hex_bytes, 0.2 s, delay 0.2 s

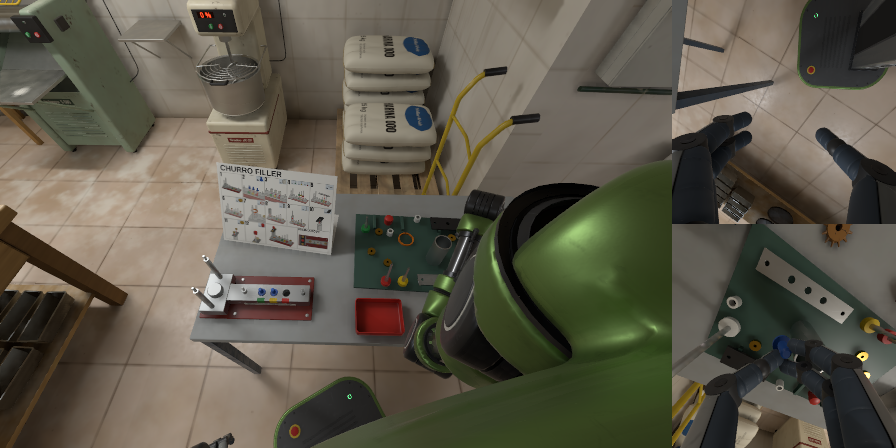R 410 745 479, -3 100 7, -83 1 -56, 0, tips 0 -9 144, 12 12 146, -12 1 144. L -242 838 -79, -11 96 25, 38 27 -88, 70, tips 0 44 145, 12 -43 147, -12 -43 147. Base. Head -28 54. Camera 1736, 0 81 58, 100 0 0

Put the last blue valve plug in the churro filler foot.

71BA807EC78A81A7BCFF98007FF8168007F37F6800800800800800800800800800713800800800800800800800800800800800800800800
